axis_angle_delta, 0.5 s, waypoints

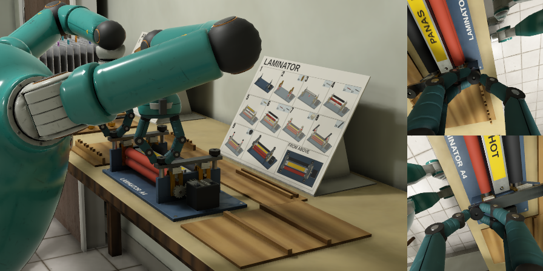R 340 -118 912, 0 0 -100, 96 -28 0, 13, tips 0 -15 145, 12 16 146, -12 15 146. L 343 151 913, 0 0 -100, -95 32 0, 13, tips 0 16 145, 12 -16 146, -12 -14 146. Base. Camera -275 -1378 1308, 48 84 -24, 87 -50 0

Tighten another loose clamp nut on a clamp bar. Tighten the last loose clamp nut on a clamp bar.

right position: 0.2 0.0 0.0; rotation: 0.00 0.00 -1.00 53.7; gripper: 0.0; thumb: 0.0 1.1 -0.5; index: 0.0 -1.0 -0.4; middle: 0.0 -0.6 -0.2
left position: 0.2 -0.1 0.0; rotation: 0.00 0.00 -1.00 53.4; gripper: 0.0; thumb: 0.0 -1.3 -0.6; index: 0.0 0.9 -0.3; middle: 0.0 1.0 -0.4
base: 0.0 0.0 0.0
